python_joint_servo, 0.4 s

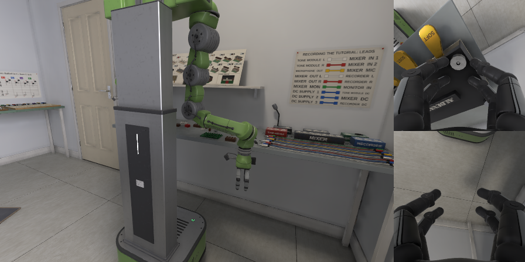R joints 101 -14 -3 101 149 100 36, 36 -434 660, 0 0 -100, 98 22 0, 60, tips 18 -38 147, 18 38 147, -18 38 147, -18 -38 147. L joints 60 21 38 39 141 124 -48, 364 644 867, 6 -5 -100, 59 81 -1, 34, tips 18 25 146, 18 -26 147, -18 -25 147, -18 25 146. Torso joints 731. Base. Camera -764 -577 1107, 87 42 -24, 44 -90 2
right.servo_j([1.761, -0.248, -0.056, 1.757, 2.605, 1.750, 0.623])
right.gripper.move(0.060)
right.move_thumb(0.018, -0.038, 0.147)
right.move_index(0.018, 0.038, 0.147)
right.move_middle(-0.018, 0.038, 0.147)
right.move_ring(-0.018, -0.038, 0.147)
left.servo_j([1.039, 0.371, 0.669, 0.687, 2.464, 2.161, -0.839])
left.gripper.move(0.034)
left.move_thumb(0.018, 0.025, 0.146)
left.move_index(0.018, -0.026, 0.147)
left.move_middle(-0.018, -0.025, 0.147)
left.move_ring(-0.018, 0.025, 0.146)
torso.move(0.731)
base.move(0.000, 0.000, 0.000)

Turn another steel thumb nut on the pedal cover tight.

right.move_thumb(0.018, -0.039, 0.147)
left.servo_j([1.038, 0.404, 0.544, 0.821, 2.453, 2.134, 0.072])
left.gripper.move(0.035)
left.move_index(0.018, -0.025, 0.147)
left.move_ring(-0.018, 0.024, 0.146)
